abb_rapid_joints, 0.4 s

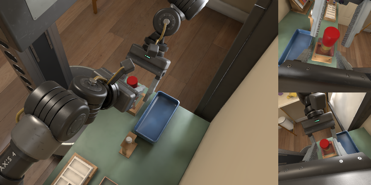R joints 64 42 -52 134 -69 -2 -89, 412 -81 978, 7 74 -67, 99 -11 -1, 54. L joints 58 20 -62 118 -66 -17 -101, 412 -66 914, 1 -77 -64, -100 -1 0, 76. Torso joints 695. Camera 592 -389 1597, -21 42 -88, 85 53 5
T_ROB_R: MoveAbsJ [63.7,42.1,-52.5,134.0,-69.0,-2.0,-89.4], vmax, fine, tool0;
T_ROB_R: g_MoveTo 53.6;
T_ROB_L: MoveAbsJ [57.6,19.7,-61.5,118.1,-66.0,-16.8,-101.3], vmax, fine, tool0;
T_ROB_L: g_MoveTo 76.0;
Set_torso [695.5];

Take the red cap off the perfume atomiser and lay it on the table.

T_ROB_R: MoveAbsJ [63.4,41.9,-52.6,133.9,-68.9,-2.5,-89.6], vmax, fine, tool0;
T_ROB_L: MoveAbsJ [57.6,19.7,-61.5,118.1,-66.0,-16.8,-101.4], vmax, fine, tool0;
